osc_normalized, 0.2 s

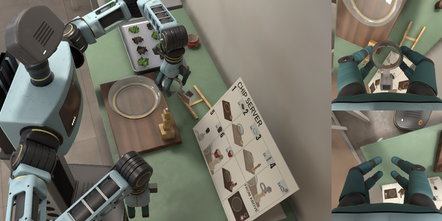R 362 -300 200, 0 1 -100, -12 99 1, 18, tips 19 -17 131, 19 17 131, -19 17 131, -19 -17 131. L 435 128 221, -1 0 -100, 66 75 0, 55, tips 20 35 130, 19 -36 131, -19 -36 131, -19 35 131. Base. Camera 455 -683 1200, -3 58 -81, 100 6 1

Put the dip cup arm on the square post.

[0.000, 0.000, 0.000, 0.000, 0.000, 0.000, 0.67, 0.000, 0.000, 0.000, 0.000, 0.000, 0.000, 0.000, 0.000, 0.000, 0.000, 0.000, 0.000, -0.102, -0.124, 0.041, 0.009, -0.006, 0.327, 0.27, 0.000, 0.000, 0.000, 0.000, 0.000, 0.000, 0.000, 0.000, 0.000, 0.000, 0.000, 0.000, 0.000, 0.000, 0.000]
